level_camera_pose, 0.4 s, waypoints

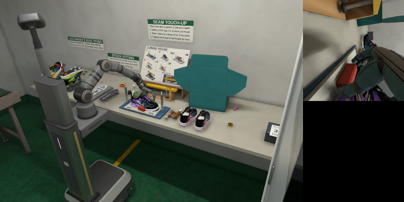R -78 881 1605, -6 83 -56, 95 -13 -29, 64, tips 13 0 104, 17 77 105, 3 77 105. Base. Camera 922, -3 48 87, 100 7 0
R480720651494583444595487471064t500500500i500500500m500500500 B500500500

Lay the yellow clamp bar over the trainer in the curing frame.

R481707660494583444595487471069t500498500i500503500m500503500
